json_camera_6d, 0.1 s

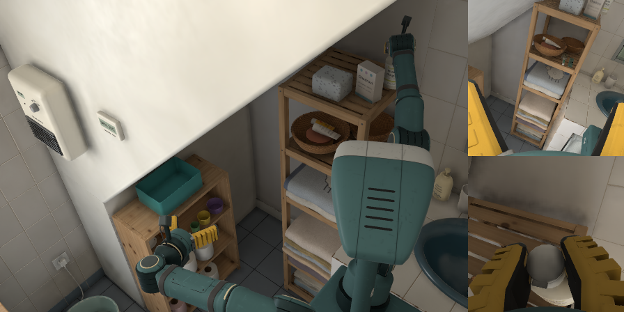R 554 -364 1628, 26 -17 95, 97 9 -24, 26. L -100 180 1256, 44 -47 76, 89 15 -43, 84. Camera 2418, -9 -74 -66
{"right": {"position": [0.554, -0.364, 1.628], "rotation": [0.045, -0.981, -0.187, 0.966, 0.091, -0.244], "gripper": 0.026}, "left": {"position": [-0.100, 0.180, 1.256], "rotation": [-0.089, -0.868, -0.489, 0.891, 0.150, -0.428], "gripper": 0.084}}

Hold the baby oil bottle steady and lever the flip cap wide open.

{"right": {"position": [0.559, -0.356, 1.616], "rotation": [0.028, -0.983, -0.183, 0.973, 0.068, -0.220], "gripper": 0.005}, "left": {"position": [-0.091, 0.173, 1.264], "rotation": [-0.085, -0.868, -0.489, 0.883, 0.162, -0.440], "gripper": 0.084}}
